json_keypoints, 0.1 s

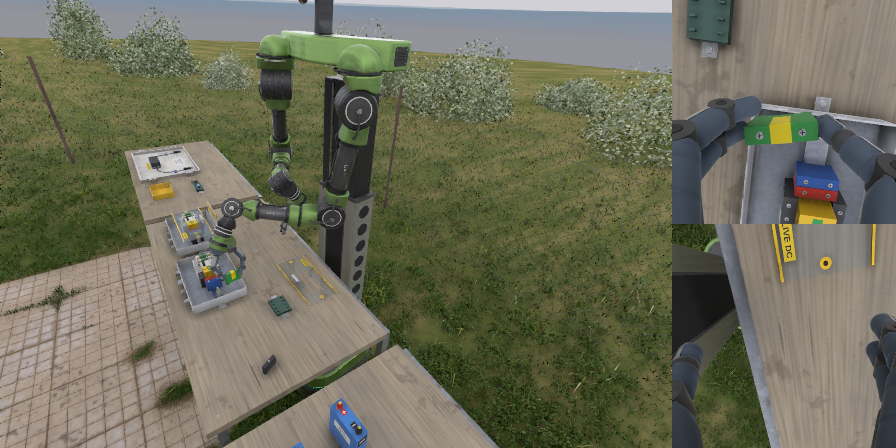R 118 -46 1017, 4 8 -100, 98 -19 3, 126, tips 0 -75 146, 12 74 147, -12 74 147. L 482 52 1012, -2 32 -95, 99 -10 -6, 46, tips 0 33 145, 12 -26 146, -12 -35 147. Base. Camera 814 943 1800, -58 -62 -54, -75 66 4
{"right": {"points": [112.9, -56.1, 1136.7, 46.2, -32.6, 1015.3, 189.6, -60.2, 1019.1], "thumb": [0.0, -74.9, 145.6], "index": [11.5, 73.7, 146.7], "middle": [-11.5, 73.7, 146.7]}, "left": {"points": [484.8, 13.9, 1125.7, 514.6, 48.6, 1010.0, 449.3, 55.3, 1013.9], "thumb": [0.0, 32.6, 145.2], "index": [11.5, -25.7, 145.8], "middle": [-11.5, -34.9, 146.8]}, "base": [0.0, 0.0, 0.000]}

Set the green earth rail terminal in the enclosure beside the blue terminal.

{"right": {"points": [112.9, -56.2, 1136.7, 46.2, -32.6, 1015.3, 189.6, -60.3, 1019.0], "thumb": [0.0, -74.8, 145.6], "index": [11.5, 73.6, 146.8], "middle": [-11.5, 73.6, 146.8]}, "left": {"points": [516.6, -41.0, 1106.6, 544.4, -10.7, 991.0, 495.6, 3.1, 994.1], "thumb": [0.0, 25.6, 144.1], "index": [11.5, -25.2, 145.3], "middle": [-11.5, -23.0, 144.8]}}
